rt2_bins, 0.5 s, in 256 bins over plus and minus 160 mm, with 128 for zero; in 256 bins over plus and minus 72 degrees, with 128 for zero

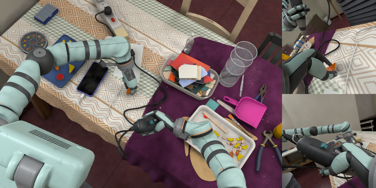R 448 -26 161, -79 48 -37, 49 87 8, 13, tips 11 14 106, 21 47 104, 5 33 91. L 583 134 22, 0 0 -100, 30 95 0, 10, tips 13 -23 105, 13 -54 106, 5 -37 57. Base. Camera 126 -202 1155, 38 23 -90, 63 -77 7

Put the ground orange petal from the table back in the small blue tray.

0 128 128 128 128 128 128 254 128 128 128 128 128 128 128 128 128 128 128 140 128 128 128 255 128 129 128 128 128 128 128 128 128 128 128 128
